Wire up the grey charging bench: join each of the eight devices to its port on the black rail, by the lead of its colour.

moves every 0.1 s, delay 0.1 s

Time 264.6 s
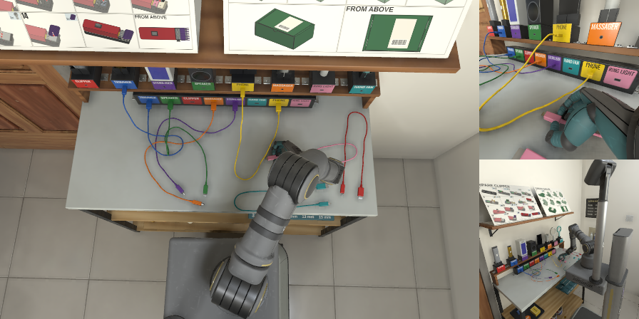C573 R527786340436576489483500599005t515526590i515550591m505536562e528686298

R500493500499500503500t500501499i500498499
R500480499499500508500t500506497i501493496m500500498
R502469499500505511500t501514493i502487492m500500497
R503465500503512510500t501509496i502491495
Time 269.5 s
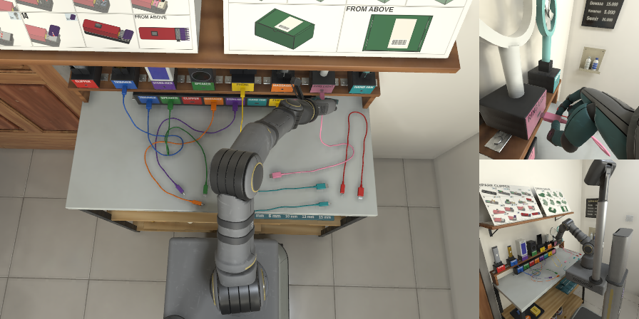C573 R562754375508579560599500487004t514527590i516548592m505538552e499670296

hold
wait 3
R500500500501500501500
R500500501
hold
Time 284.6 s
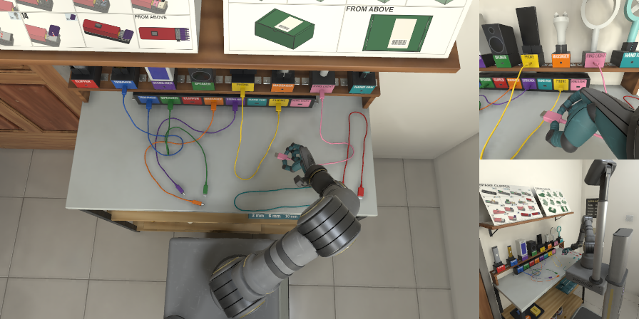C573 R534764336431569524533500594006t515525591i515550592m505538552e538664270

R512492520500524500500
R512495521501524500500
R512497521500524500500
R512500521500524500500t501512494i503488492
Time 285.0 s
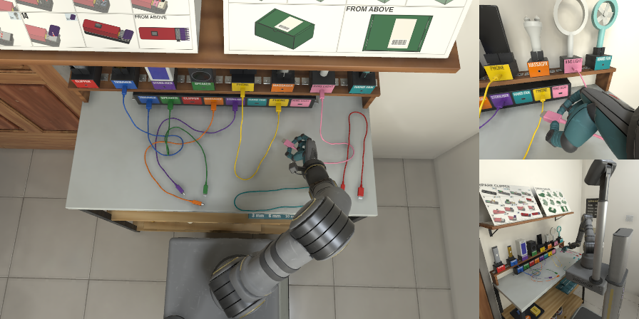C573 R538761344442568544561500579006t515525591i515550592m505538552e534661271

R512502521500524500500t501514493i503486491
R512506521500525500500t502516492i504484489
R511508521500525499500t502518491i503482488
R509511521500525499500t502520489i504481486
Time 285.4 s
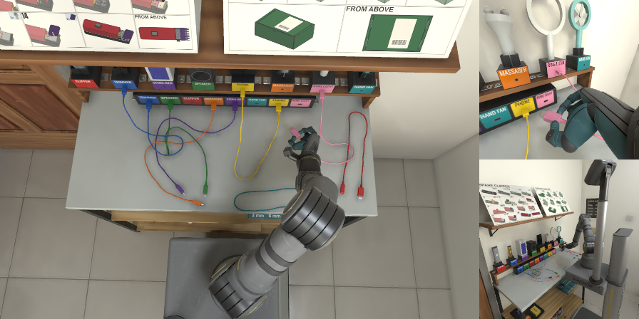C573 R543762352458568560583501556006t515525590i515550592m505538552e530662277

R507513521500524499500t503521488i505480485
R506516521500524500500
R505518522500525500500
R505519522500524499500
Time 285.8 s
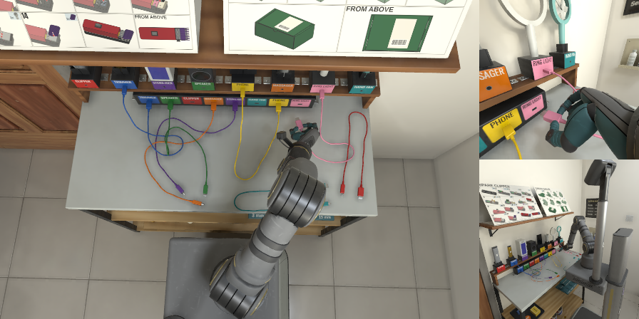C573 R546768360479569570596501528006t515525591i515550592m505538552e523668288

R504520521500522499500
R503519519500518499500
R503518517500513500500
R502513512500507500500
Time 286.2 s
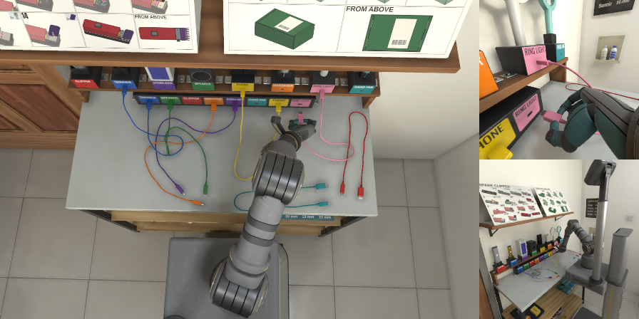C573 R548775368498569573600500502006t515525591i515550592m505538552e517676298

R502507506t501517491i504483488
Rt501513494i503487492m500501499
Rt500510496i502489494
hold
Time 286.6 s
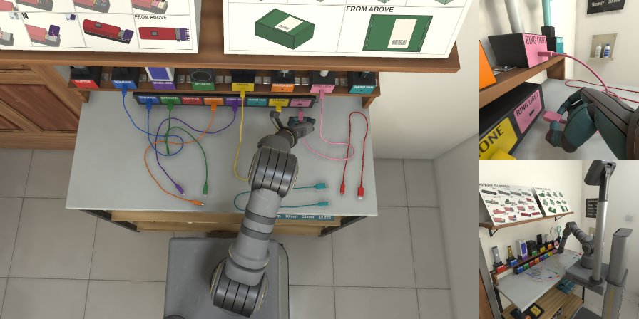C573 R549778371501569572600500498006t515525591i515550592m505538552e517679299

Rm500500501
hold
hold
R500500504500498498500
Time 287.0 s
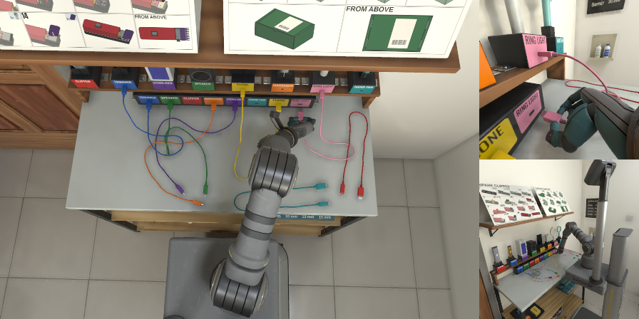C573 R549778371501569573600500498007t515525591i515550592m505538552e517679299

R501502507500495497500
R501502509500494497500
R501501508500495498500
R500500507500497498500
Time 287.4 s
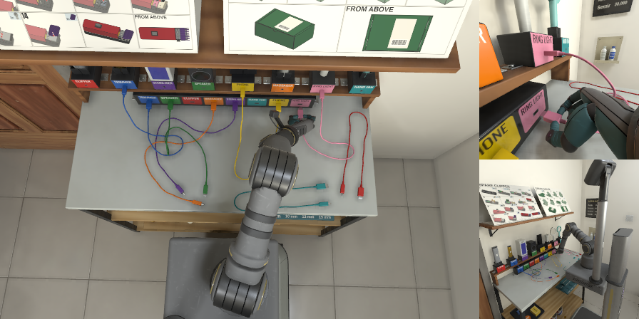C573 R549779374499569572600497505007t515525591i515550592m505538553e517680300

R500500506
R500500504
hold
hold
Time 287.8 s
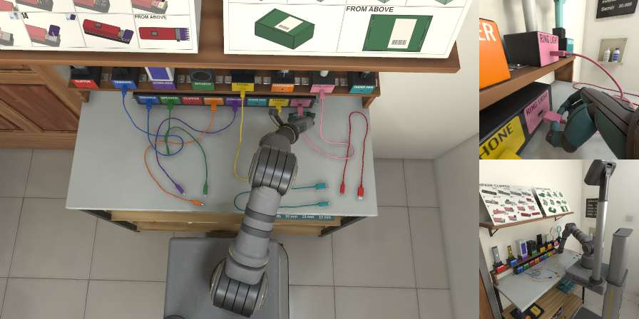C573 R549779375499569572600496506007t515525591i515550592m505538553e517681300

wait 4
R501500501500501501500
hold
R500500501500501501500
R500500500
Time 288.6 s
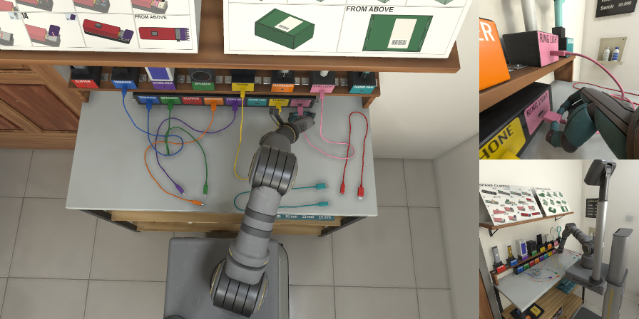C573 R549779375499569573600497505007t515525591i515550592m505538553e517681300

hold
R500500501
R500500502
R500500503
R501500503
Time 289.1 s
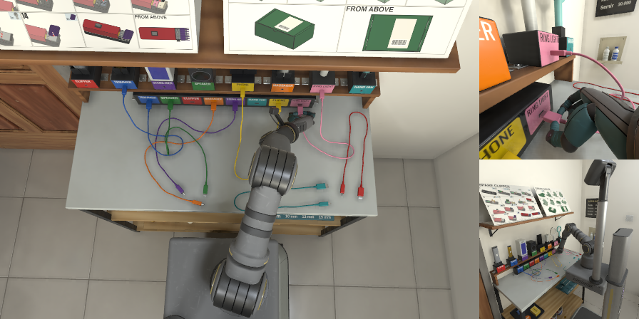C573 R549779376499569572600497505007t515525591i515550592m505538553e517682301

R501499504
hold
Rt502512495i503487492
Rt502514494i503485490
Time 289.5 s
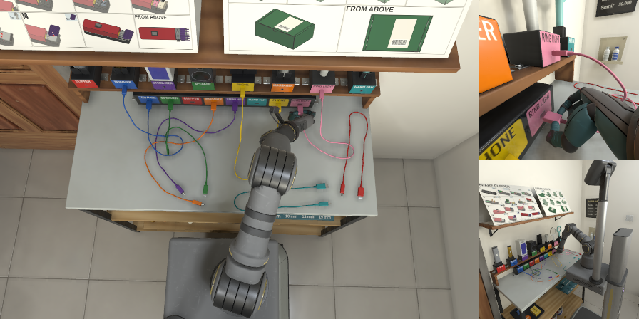C573 R549779377499569572600497505007t514525591i515550592m505538553e517682301

Rt503516492i504484488
Rt503518491i504482487
Rt503520489i504481485
Rt503521489i505480485
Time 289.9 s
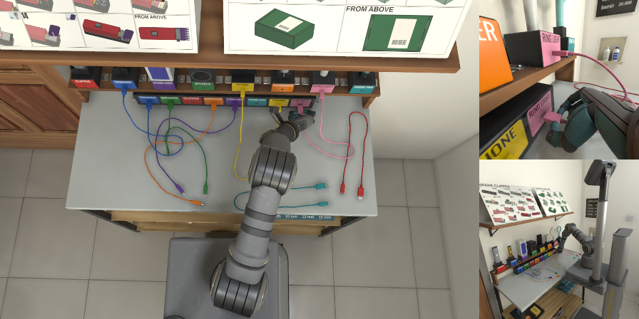C573 R549779377499569572600497505007t515525591i515550592m505538553e517682301

R500500501
hold
hold
hold
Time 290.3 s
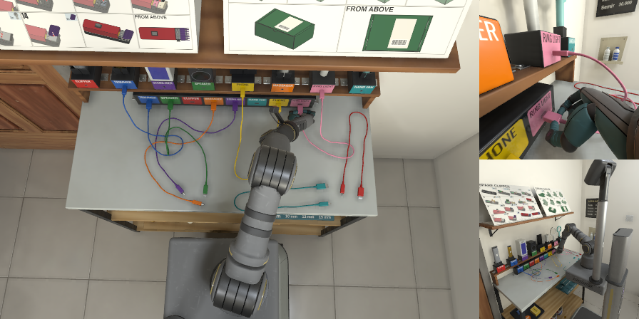C573 R549779377499569573600497505007t515525591i515550592m505538553e517682301

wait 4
Rt503523486i506479483
Rt503524485i506478482
R500500501500499501500
R502500502500494502500
R504501504500490503500
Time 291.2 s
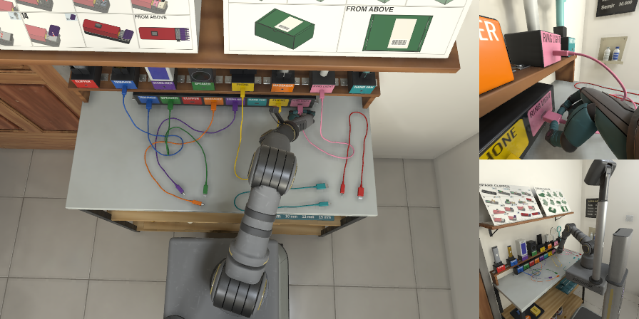C573 R549779377498569573600497506007t516525591i515550592m505538553e518682300

R503501504500491502500
R501500503500497501500
R497499503500510497500
R494499503500521494500
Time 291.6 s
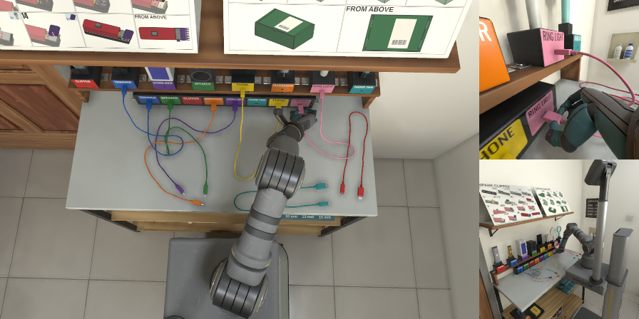C573 R550779377491569572599500513006t516525591i515550592m505538553e519682300

R494500503500519495500
R497501503500508498500
R503500503500491503500
R507500503500479506500
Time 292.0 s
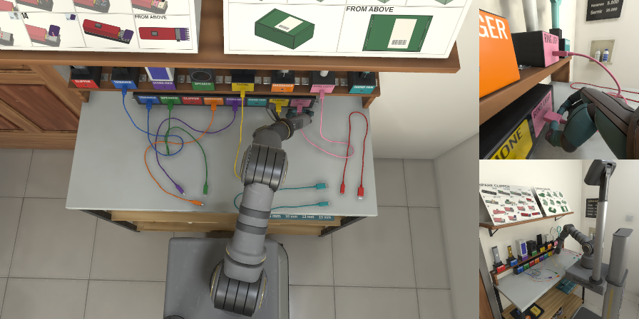C573 R548779378507568573600495496006t516525591i515550592m505538553e514683302

R506500502500481505500
R503500501500492502500
R498500501500510497500
R495500502499521494500
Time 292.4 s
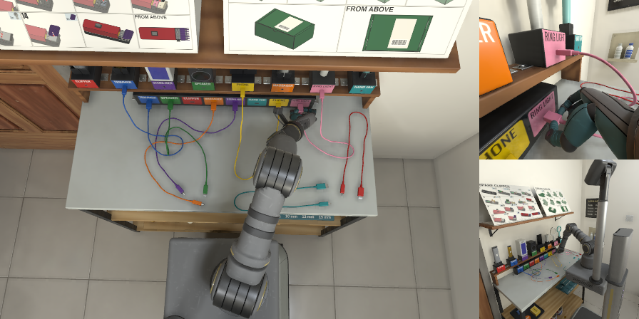C573 R549779378491568573599499513006t516525591i515550592m505538553e517682301

R495500502499519495500
R498500502500508498500
R502500502500491503500e511497496
R506500502500479506500
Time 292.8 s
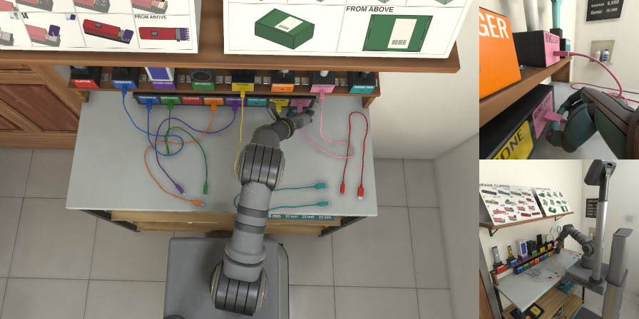C573 R549779378507568573600495496006t515525591i515550592m505538553e513683303

R505500502500481505500
R503500502500492502500
R498500503500510497500
R495499503500521494500
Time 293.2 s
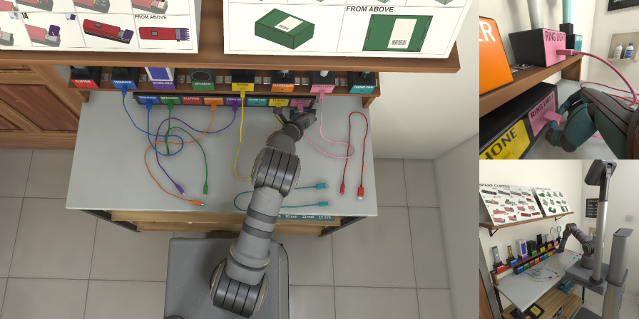C573 R549779378491568572599499513006t516525591i515550592m505538553e516682301

R495500503500519495500
R498500503499509498500
R500500503500497501500
R502500503500489503500
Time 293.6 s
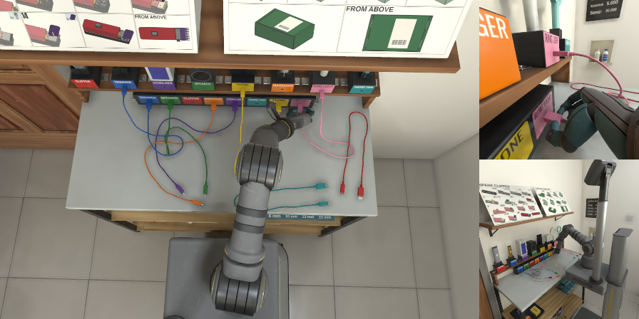C573 R549779378508569572600494494006t515526591i515550592m505538553e511684303

R502500503500490503500
hold
hold
R500500503
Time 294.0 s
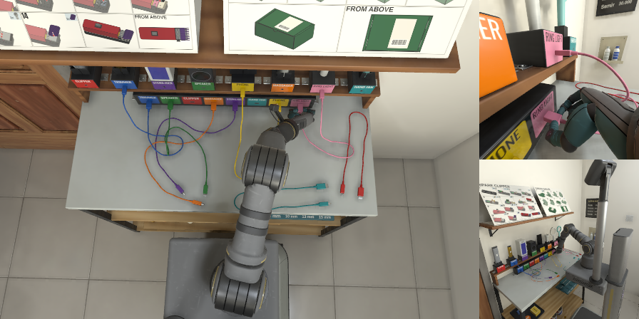C573 R549779378499569573600497504006t516525591i515550592m505538553e513683302

hold
R500500502
R500500500
R500500499
hold
Rt501520488i505480485
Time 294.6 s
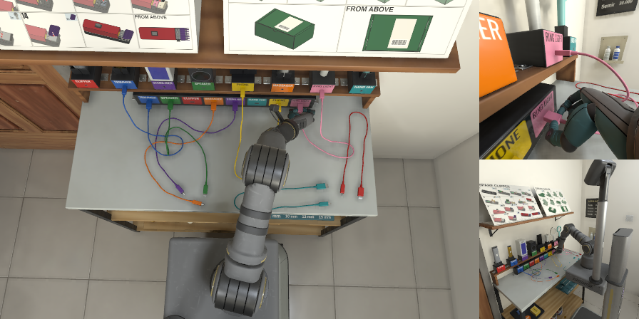C573 R549779378499569573600497504006t516525591i515550592m505538552e513682302

Rt500516491i504484488m500500499
Rt500512494i503487491
Rt500511495i503489493
Rt500504498i501496498
R500499500t500499500i499500500m500500501
Rt500499500i496501500
Rt500498500i498502500
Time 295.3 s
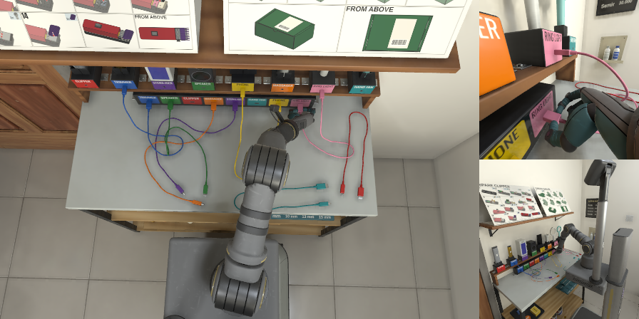C573 R549779378499569573600497504008t516524591i516551592m505538552e513682302

Rt500497500i499503500
Rt499494500i498507499m500499501
Rt499494499i499508499m500499505
Rt498497499m500498506
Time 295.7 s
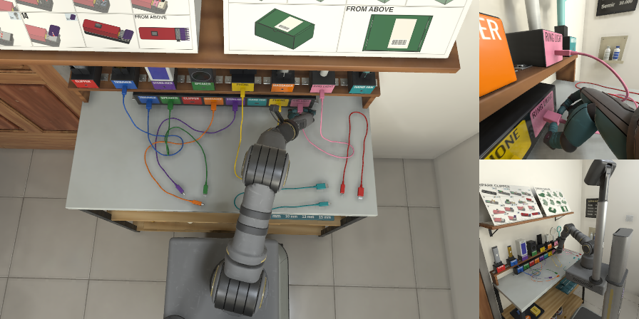C573 R549779378499569573600497504015t516520591i514556592m505538553e513682302

Rm500499506
R501498498t499501500m500500505
R501491489
R501482477m500500502
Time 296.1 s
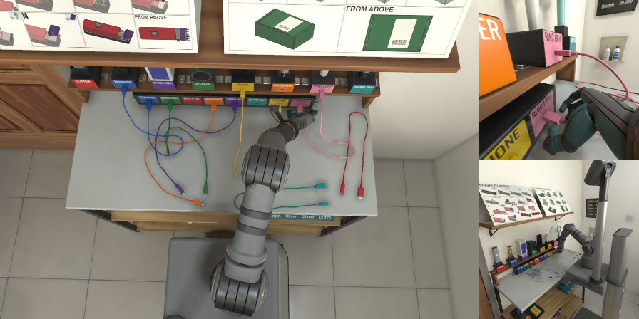C573 R549778377499569573600497504018t514518590i514560591m505537560e514681301

R503470466m500500501
R505461461
R510455462
R513452465
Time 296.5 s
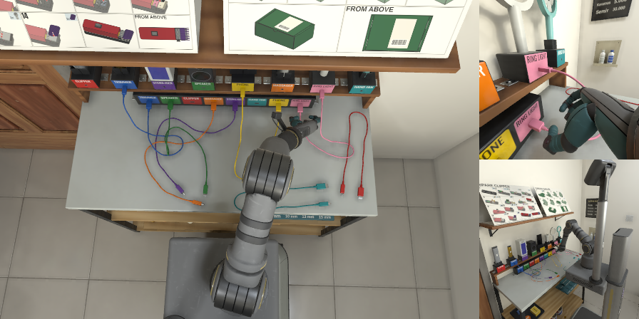C573 R551767365499569573600497504018t514518591i514560591m505537562e514666291

R514455470
R513460475
R510470481
R507478487
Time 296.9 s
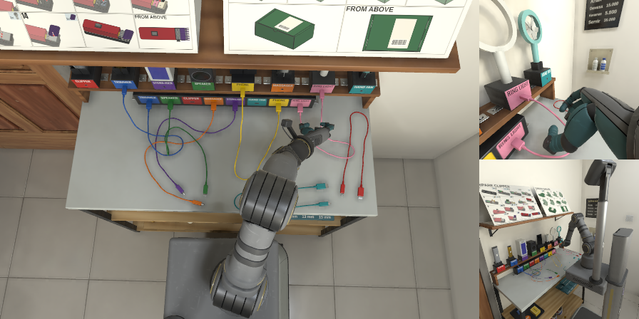C573 R556750354499569573600497504018t514518591i514560591m505537562e512655277

R504488493
hold
hold
hold
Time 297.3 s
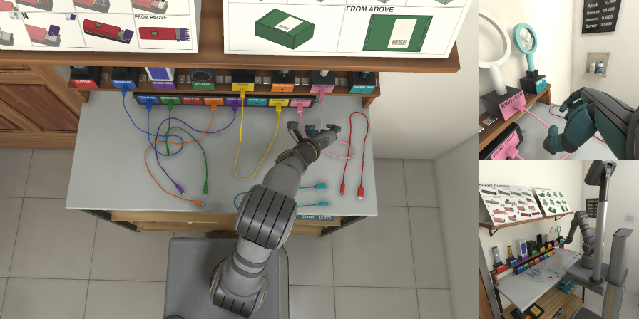C573 R557746351499569573600497504018t514518591i514560591m505537562e511653273

hold
B499501500
B495508500
B488520500
B482529500
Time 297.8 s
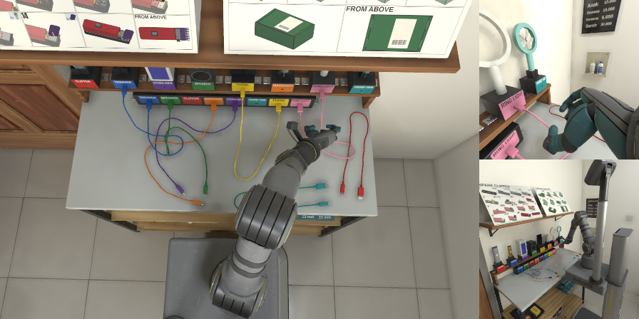C573 R555746350498569573600498504018t514518591i514560591m505537562e508653271

B481529500
B487519500
hold
hold
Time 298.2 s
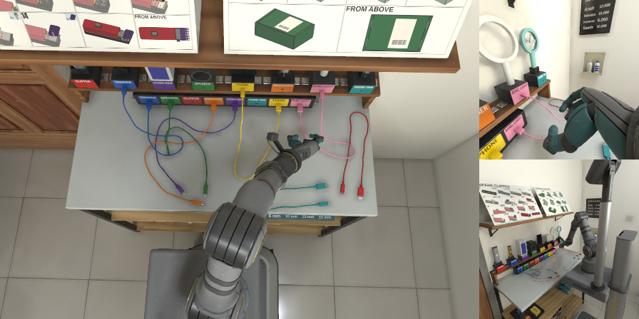C573 R543746343499569573600497504018t514518591i514560591m505537562e499653266

hold
hold
hold
hold
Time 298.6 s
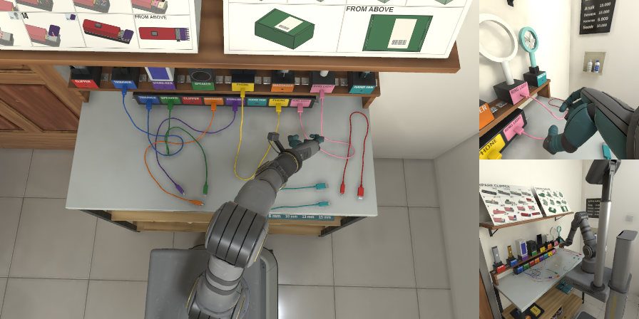C573 R545746344499569573600497504018t514518591i514560591m505537562e499653266

hold
R508500488
R515500476498498498500
R519499474493493493500
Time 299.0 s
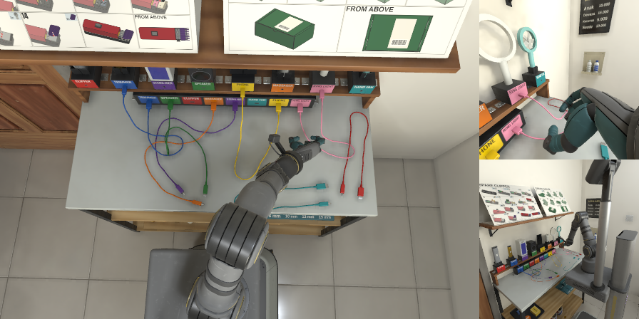C573 R547746340499569572600497505018t514518591i514560591m505537562e500652264

R517500479487488488500
R514501484484484484500
R512501485483483483500
R511501486483483483500
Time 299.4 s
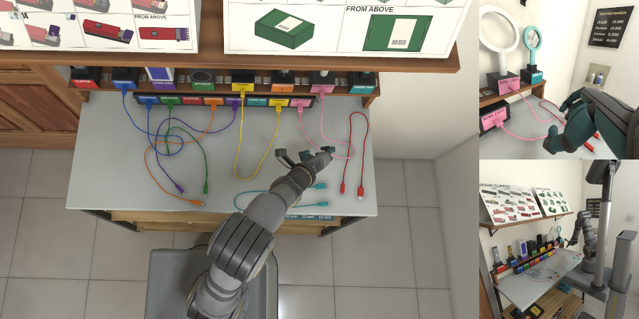C573 R553747332501581558595481525018t514518591i514560591m505537562e501651261

R510503486483484483500
R509505487483484483500
R508507488483483483500
R507509489483483483500
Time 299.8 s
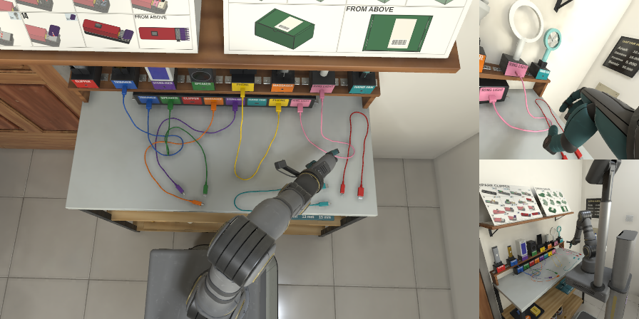C573 R557749326510591540581469550018t514518591i514560591m505537562e502651260

R506511491483483483500
R505512493484483483500
R504513494484483483500
R503515494484484482500
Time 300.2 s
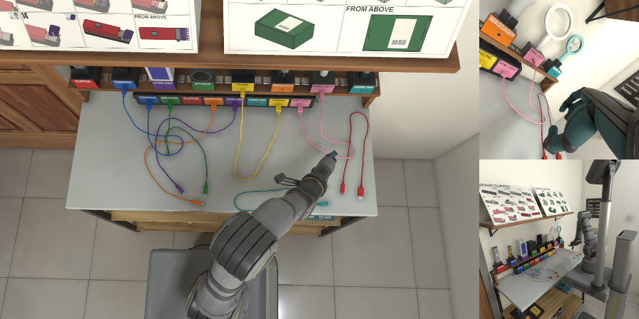C573 R559753322524594524559466574018t514518591i514560591m505537562e503652263

R502515495484484482500
R500516496484483483500
R500517497484483483500
R500517496484483483500
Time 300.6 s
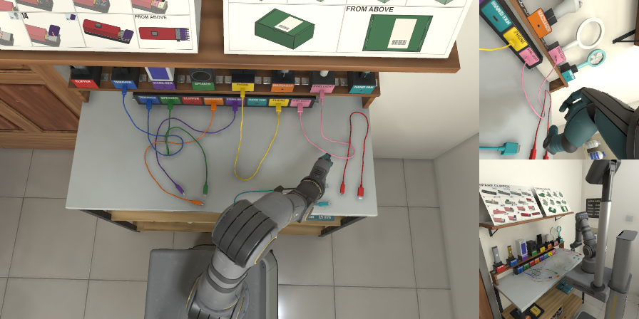C573 R560759320542590511533473590018t514518591i514560591m505537562e503655268

R499518497484483482500
R499519496484483482500
R499520496485483483500
R499520495486484484500
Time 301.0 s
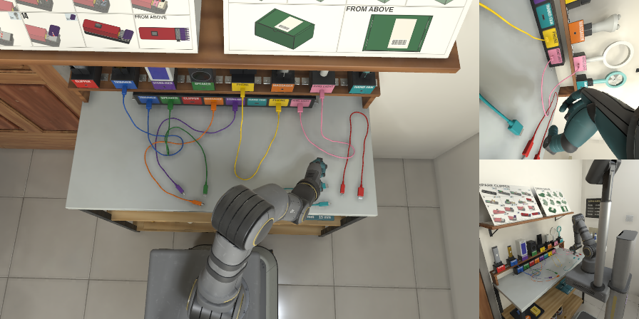C573 R561766318561579506507488599018t514518591i514560591m505537562e502660276

R499519495488487486500
R499519496492491491500
R500519496496496496500
R500513497
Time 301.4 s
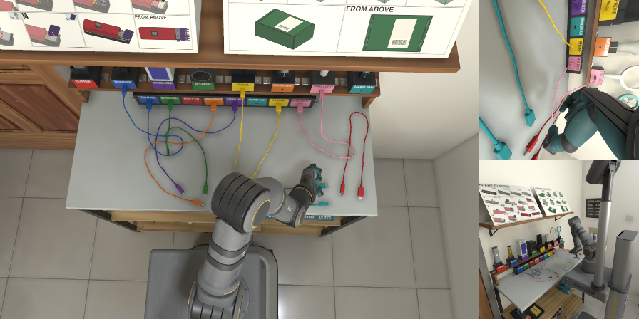C573 R561773316570571505493500600018t514518591i514560591m505537562e502666283

R500506499
R500501500500500500500
hold
hold
R504508500
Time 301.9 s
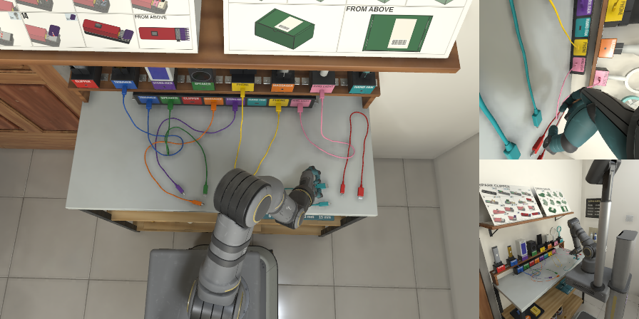C573 R561775316570571505493500600018t514518591i514560591m505537562e502667284

R507516501500499499500
R507521501
R504521501
R502518500
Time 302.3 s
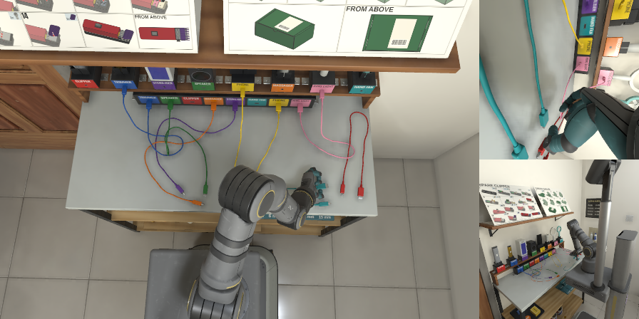C573 R563781316571570506492500600018t514518591i514560591m505537562e505674288

R501514500
R500508500
R500503500
hold
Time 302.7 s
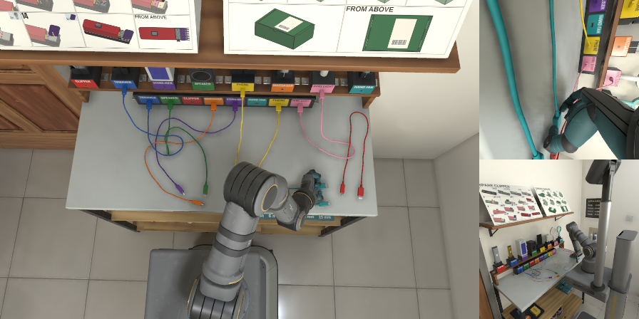C573 R563785316571570506492500600017t513518590i514560591m505537562e506677290

hold
R500502500t501505500i500495500
R500503500
hold
Ri500495500
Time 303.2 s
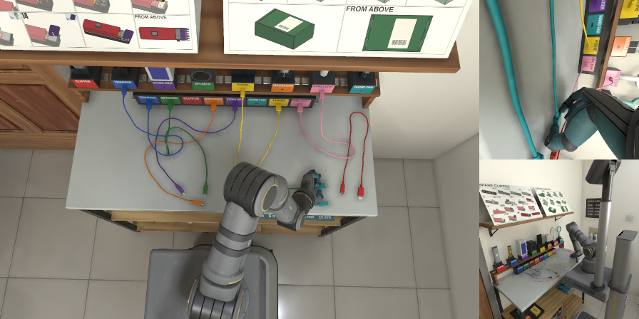C573 R563785317571570506492499600012t513522590i514558591m505537562e506678290

hold
Rt501501500
Rt501502500i500495500
hold
Rt501503500
R500501499i500495500
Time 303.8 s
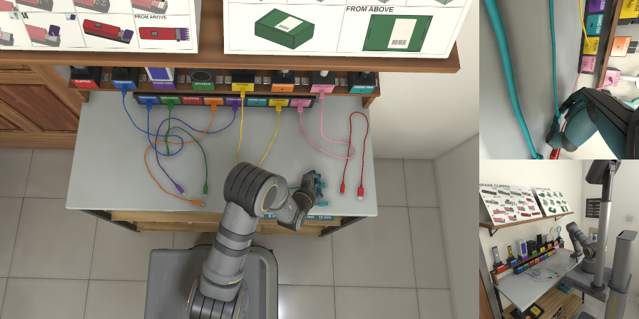C573 R563785317571570507492499600008t514525590i515555591m505537562e506677290

R500487499t501503500
R499470502498498501500t501501500i500497500
R493453509498490501500t501505498i501495497m500500499
R486447516497482502500t501510495i502490494m500500497
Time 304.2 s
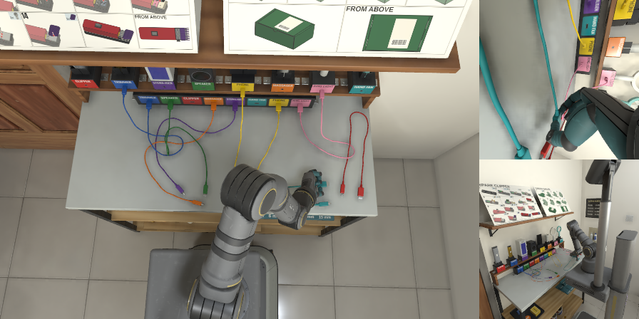C573 R562776318570571508487501599006t514526590i515552592m505537562e504668284

R480449522496478502500t501509495i502491495
R477455525496476502500t501511494i502490494m500500497
R474463528496476502500t501513493i502488493m500500497
R472471529496475501500t502515493i503486492
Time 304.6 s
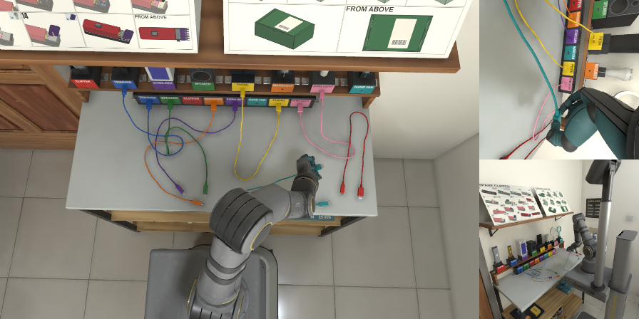C573 R553758327563573525458505591005t515527590i515552591m506537558e501655269

R468479530497475501500t502516491i504484490m500500497
R466486530498475500500t501515492i503486492
R464492530499475500500t501513493i503488493m500500498
R464497530500475500500t501509496i502492496m500500498
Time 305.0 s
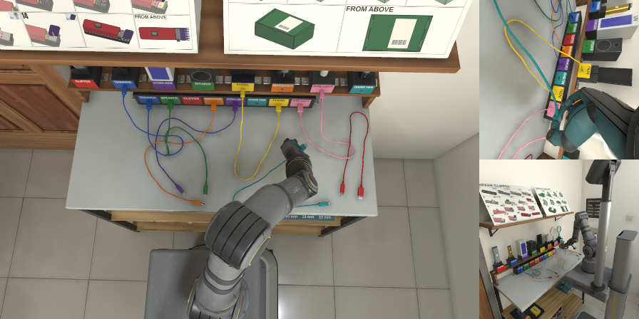C573 R540752339552574542431508572005t515527590i516552591m506537555e500653266

R464502530500475501500t500507496m500500498
R465506531501475501500m500501498
R467513532502475501500t501507497
R470519533503476501500t501509497i500491496
